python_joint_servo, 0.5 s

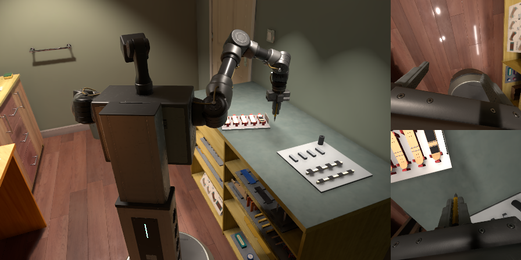R joints 121 9 113 96 59 28 -24, 451 -568 993, 0 0 -100, 13 -99 0, 10. L joints 74 36 -94 79 -74 -10 132, 550 313 734, 0 0 -100, 0 -100 0, 110. Torso joints 695. Camera -863 -307 1650, 85 11 -51, 11 -99 -4
right.servo_j([2.118, 0.150, 1.973, 1.682, 1.027, 0.487, -0.413])
right.gripper.move(0.010)
left.servo_j([1.289, 0.629, -1.649, 1.377, -1.287, -0.175, 2.302])
left.gripper.move(0.110)
torso.move(0.695)

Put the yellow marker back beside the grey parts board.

right.servo_j([2.137, 0.494, 1.893, 1.370, 1.059, 0.600, -0.498])
right.gripper.move(0.007)
left.servo_j([1.291, 0.630, -1.648, 1.379, -1.289, -0.175, 2.304])
